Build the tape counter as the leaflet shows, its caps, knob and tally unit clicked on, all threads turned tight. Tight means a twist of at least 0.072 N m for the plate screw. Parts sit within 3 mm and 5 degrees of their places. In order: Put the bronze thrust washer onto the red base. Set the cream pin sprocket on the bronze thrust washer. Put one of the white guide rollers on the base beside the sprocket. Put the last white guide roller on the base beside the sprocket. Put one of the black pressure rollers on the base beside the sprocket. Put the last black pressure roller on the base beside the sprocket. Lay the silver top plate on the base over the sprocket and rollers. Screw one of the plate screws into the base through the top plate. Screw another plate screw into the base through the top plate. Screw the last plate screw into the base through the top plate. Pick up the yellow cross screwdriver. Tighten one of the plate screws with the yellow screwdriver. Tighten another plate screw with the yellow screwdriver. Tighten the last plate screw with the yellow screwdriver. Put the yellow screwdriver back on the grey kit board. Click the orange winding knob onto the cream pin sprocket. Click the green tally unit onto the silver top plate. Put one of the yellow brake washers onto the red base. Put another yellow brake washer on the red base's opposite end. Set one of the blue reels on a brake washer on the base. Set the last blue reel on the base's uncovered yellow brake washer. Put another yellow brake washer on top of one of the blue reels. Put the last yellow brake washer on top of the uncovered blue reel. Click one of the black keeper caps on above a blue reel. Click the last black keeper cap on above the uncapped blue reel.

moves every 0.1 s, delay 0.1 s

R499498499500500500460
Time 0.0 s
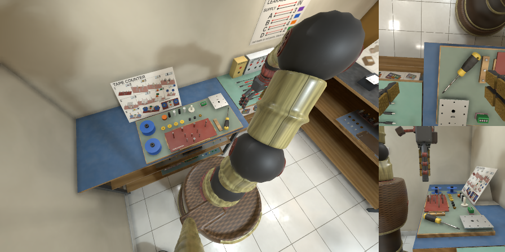C561 R592667386500600500412500453132e555539308

R489502500500500500460
R473507503500501500460
R459511505500502500500
R451513507
R448515507501501501460
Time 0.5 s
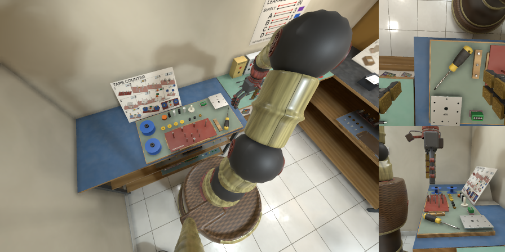C561 R576672388501600500411501454120e550539310

R448515507501502501460
R448515507500502501460
R448515507500502501460
R448516507500502501460
R448515507501502501460
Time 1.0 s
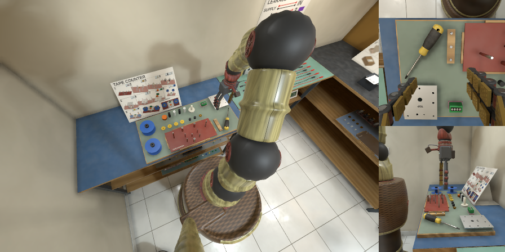C561 R548682393501600500409501458075e540542317

R449518507501502501460
R451521507500502501467
R457529506
R466538504
R478541502501501502500
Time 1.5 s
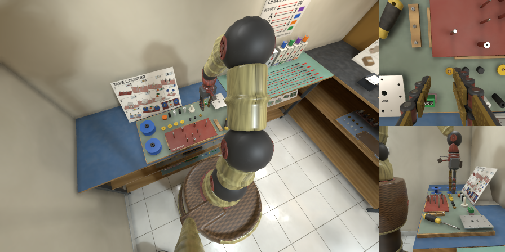C561 R524697397501600499408501460032e530550328

R490536501
R497524499
R500509499
hold
hold
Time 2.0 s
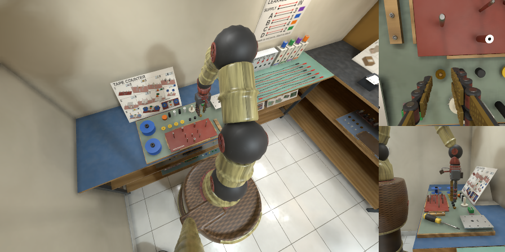C561 R521708397500600500408500461032e529556334

hold
hold
hold
R500497499
hold
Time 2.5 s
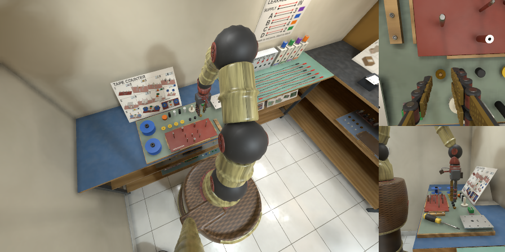C561 R521708397500600500408500461032e529556334

hold
hold
R500500499
R500507500
R501516501
R501521501500500499500
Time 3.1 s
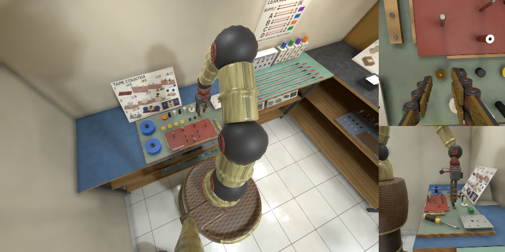C561 R521710398500600500408500461032e528558337

R501521501
R500516501
R500510499
R500503498
hold
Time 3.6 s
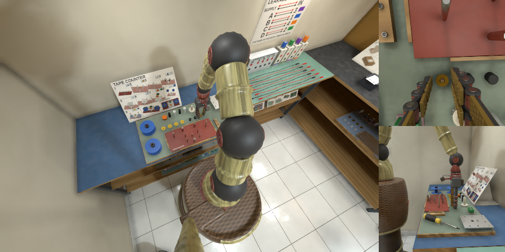C561 R521720398500600500408500461032e528563341

hold
R500499499500501500483
R500499499
hold
hold
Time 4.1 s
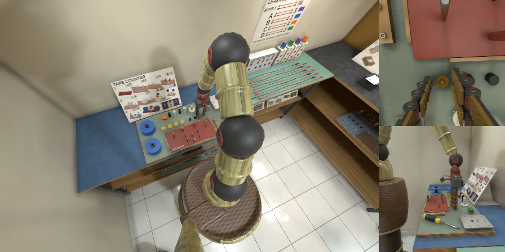C561 R521720398500600500407500462032e528563341

hold
hold
hold
R500498499500500500492
hold
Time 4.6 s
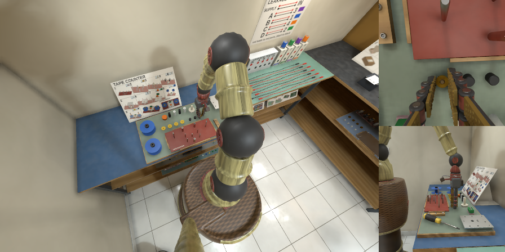C561 R521720398500600500407500462020e528563341

hold
R500499499501500500504
hold
R500496498
R500493498
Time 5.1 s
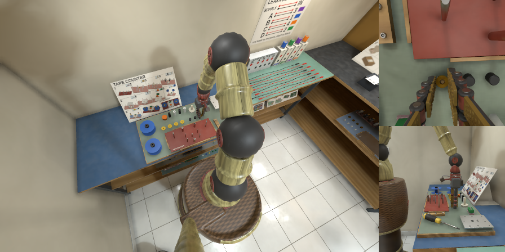C561 R521720398500600501407501462020e528563341

R499487499
R499481498
R496475491
R492469478
R487470465
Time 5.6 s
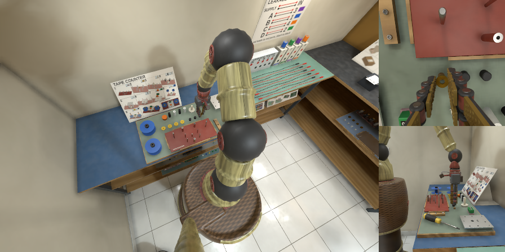C561 R520711395500600501407501462020e527555332

R483478454
R481488449
R481493448498499500500
R481497450
R483501453
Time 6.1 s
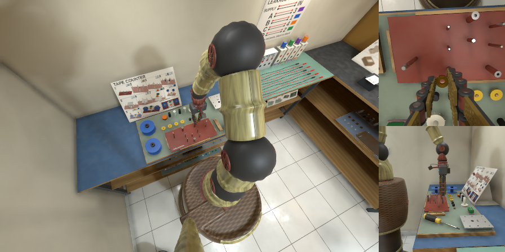C561 R511702371501600501408501461020e524545314

R487507461
R491514473
R495513485
R499506495
R501500499
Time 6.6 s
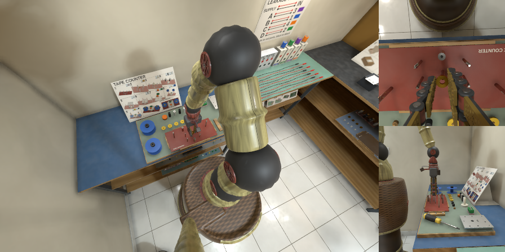C561 R505708356501600500408501461020e521545312

hold
hold
hold
R501501500
R501504500
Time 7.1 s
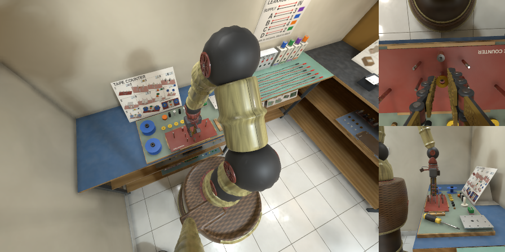C561 R505708356501600500408500461020e521546313

R501506499501501500500
R501508499
R501514499
R501519499
R501517499
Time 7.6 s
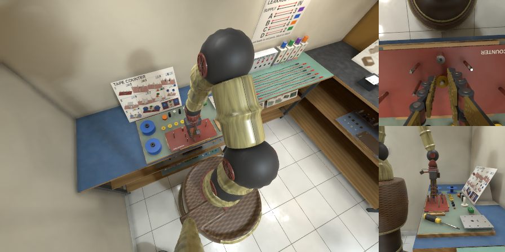C561 R505714356501600500407501462020e518550318

R501512499
R501505499
hold
hold
hold
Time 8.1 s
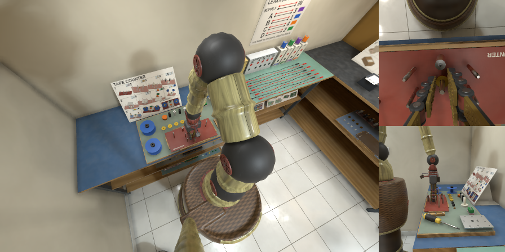C561 R505719356501600501407501462020e518553320

R501499499500500500512
hold
hold
hold
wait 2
R500497500
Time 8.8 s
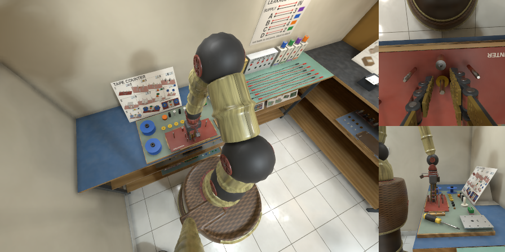C561 R506719355501600501407501462032e518553320

R500489500
R500480500500500500494
R501473501
R501470503
R500469517
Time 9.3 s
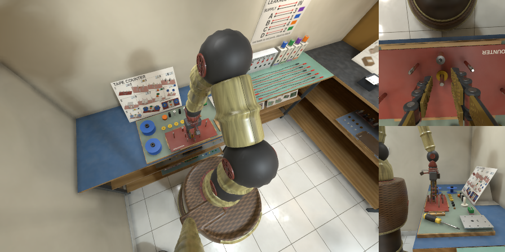C561 R506710356501600501407501462032e521546312

R500472531
R500481543
R501491549
R501497550
R501498550
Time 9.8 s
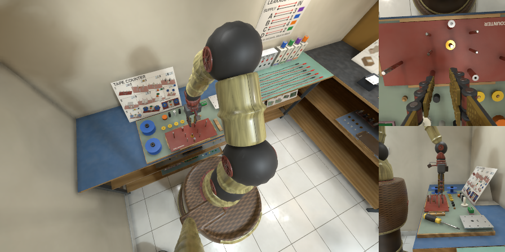C561 R505700376501600500407501462026e522547320

R501499549
R500499549
R500500548
R501501545
R501503534
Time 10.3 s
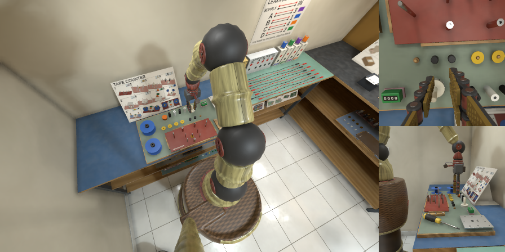C561 R505701403501600500407501462026e521556335

R500504522
R500502510
hold
hold
hold
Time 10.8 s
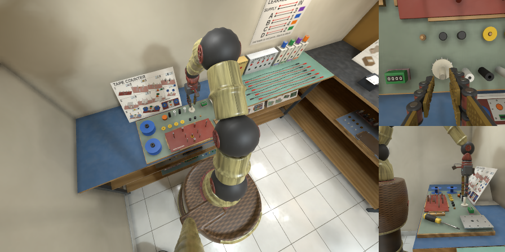C561 R505702411501600500407501462026e521559338

R500499499
hold
R500502499
R500508499
R500513499
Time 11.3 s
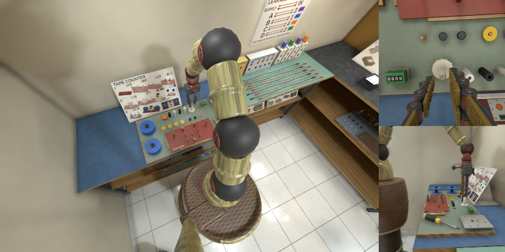C561 R505703412501600501407501462026e520560339

R500515499
R500513498500499501500
R500509499
R501504499
hold
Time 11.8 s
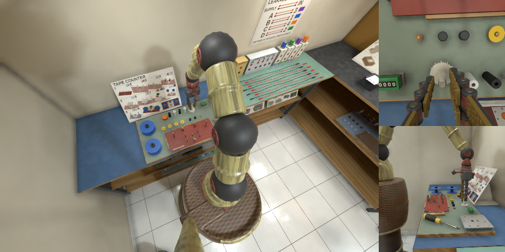C561 R505711411500600500408500461026e520564342

R500499499
R500499499500500500474
hold
hold
R500498499
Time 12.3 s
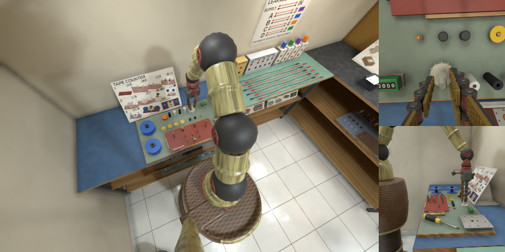C561 R505711411500600500408500461024e520564343

hold
hold
hold
hold
hold
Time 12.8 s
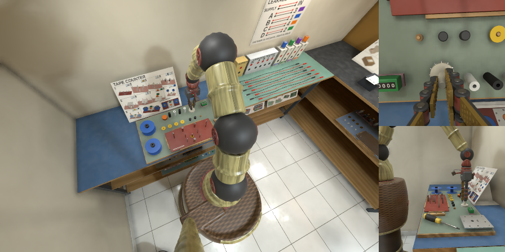C561 R505711411500600500408500461011e520564343

hold
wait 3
R500497498
hold
R500498499
hold
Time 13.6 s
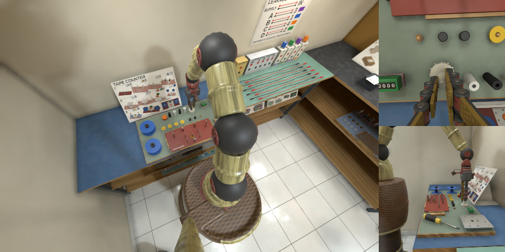C561 R505711411500600500408500461011e520564343

R500498499
R500492499
R500486499
R500480498
R500476494
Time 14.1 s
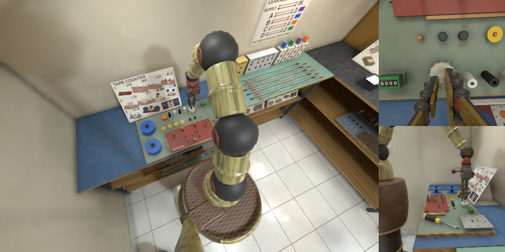C561 R505706411500600500408500461011e521561340

R500472482
R500470468
R500476456
R500485449
R500492446
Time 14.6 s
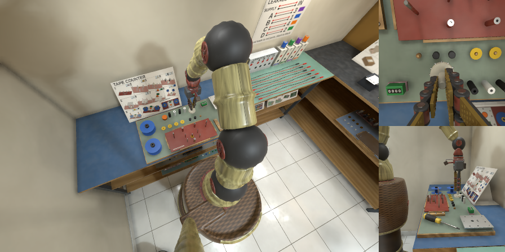C561 R505694394500600501408500461011e522548324

R500494446
R501494447
R501495447
R501499451
R501503456
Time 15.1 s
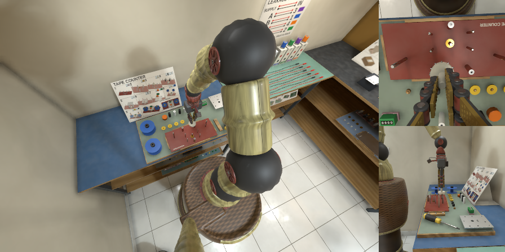C561 R505693366500600501408501461011e524540305

R501510468
R501513481
R501510491
hold
R501498499
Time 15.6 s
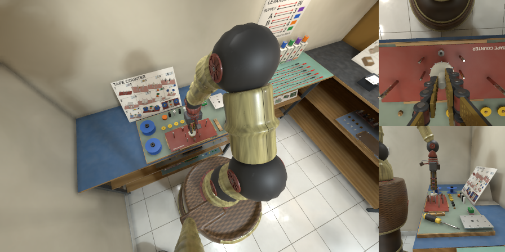C561 R505698356500600500408500461011e524540303

hold
hold
R501501499
R501504499
R501506499
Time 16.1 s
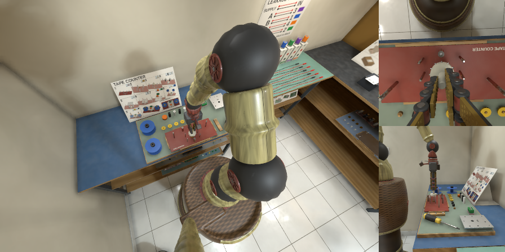C561 R505699356500600500408500461011e524541304

R501507499
R501512499
R501518499
R501516499
R501511499
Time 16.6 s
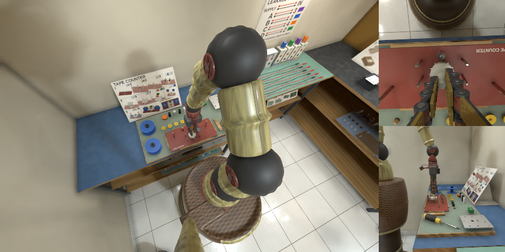C561 R505706356500600500408500461011e522545310

R501504499
hold
hold
R501499499500500499515
hold
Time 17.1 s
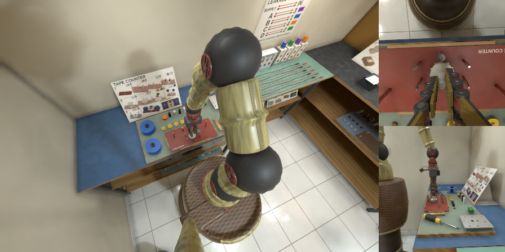C561 R505708356500600500408501461011e521546311

hold
hold
hold
hold
R500494500
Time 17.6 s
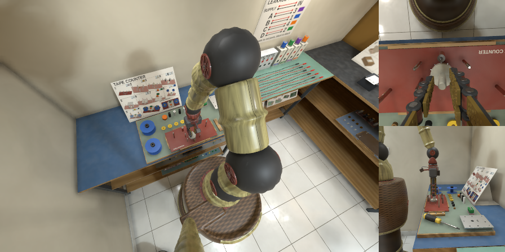C561 R505708356501600500408501461026e521546311

R500486500
R500481503
R498480509
R495486522
R491494539
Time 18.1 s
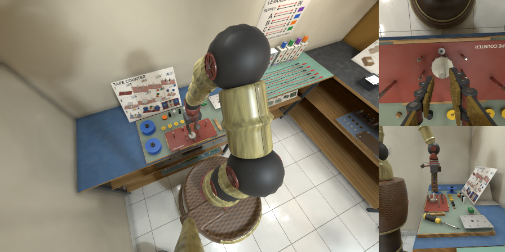C561 R504700361501600501408501461026e522543309

R488501549
R487503553
R488504551
R488503551501500501500
R488504550
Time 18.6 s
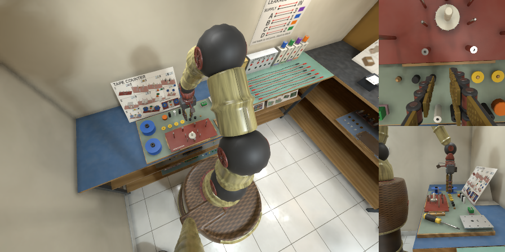C561 R497702388501600499408500461026e517552326

R488505550
R489507543
R492508531
R496505517
R499501505
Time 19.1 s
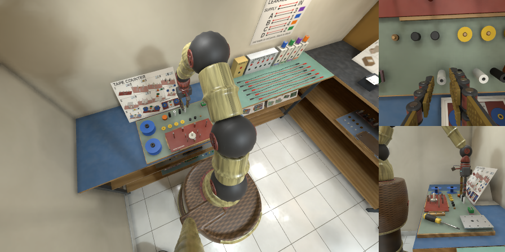C561 R492706408501600499408500462026e514562338

hold
hold
hold
R500508500
R501517499
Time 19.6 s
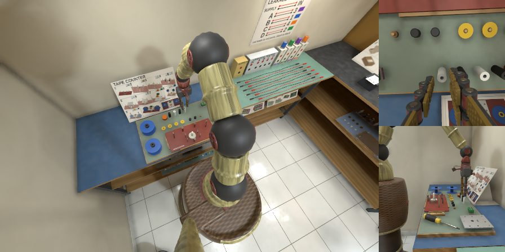C561 R491708409500600500408500461026e513563340

R501519498
R501514499
R501507499
hold
hold
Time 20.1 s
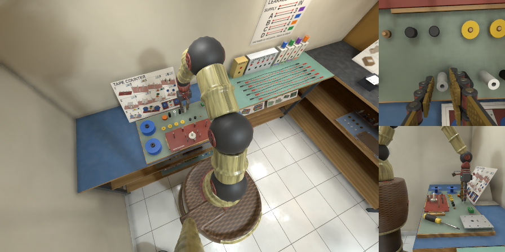C561 R492715408500600500408500462026e513567342

R500498499501500500485
hold
hold
hold
hold
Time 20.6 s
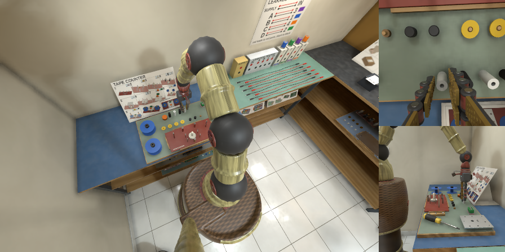C561 R492715408500600501408501461017e513567342

hold
R501498499500500500493
R501498499500500500493
hold
hold
R500493499
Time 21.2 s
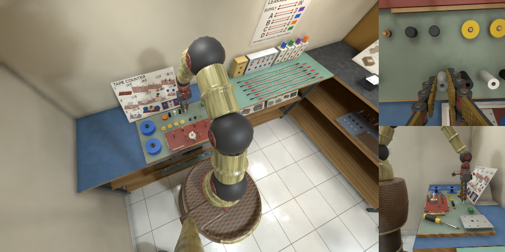C561 R492715408500600501408501461016e513566342

R500487499
R502484497
R504485492
R509484481
R515483470
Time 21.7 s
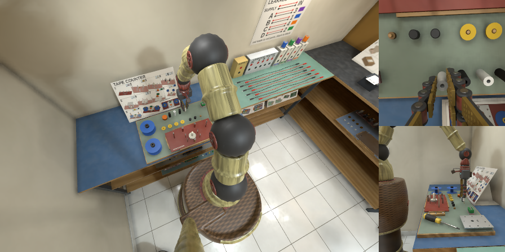C561 R493708406500600501408501462016e515560336

R519482463
R520483459
R520484458
R520484458
R521484458
